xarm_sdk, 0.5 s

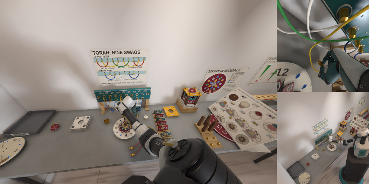R 476 -467 52, -34 0 -94, 48 -86 -17, 2, tips 17 34 107, 19 57 108, 6 45 63, -10 42 56, -22 41 51. Base. Head -45 35. Camera 58 -67 717, 58 -58 -58, -71 -71 0
arm.set_servo_cartesian([476.0, -467.5, 52.4, -169.5, 17.1, 32.5])
arm.set_gripper_position(21)
arm.move_thumb(17.5, 33.7, 106.6)
arm.move_index(18.9, 57.0, 108.2)
arm.move_middle(6.2, 45.2, 62.9)
arm.move_ring(-10.5, 42.2, 56.2)
arm.move_little(-21.8, 41.4, 51.1)
base.move(0.0, 0.0, 0.0)
head.move(-44.9, 35.0)

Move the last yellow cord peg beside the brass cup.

arm.set_servo_cartesian([475.0, -452.4, 104.3, -169.7, 11.3, 46.1])
arm.set_gripper_position(0)
arm.move_thumb(18.5, 43.7, 101.4)
arm.move_index(20.5, 47.1, 102.7)
arm.move_middle(6.2, 44.5, 62.7)
arm.move_ring(-10.7, 42.4, 55.8)
arm.move_little(-21.2, 40.8, 51.1)
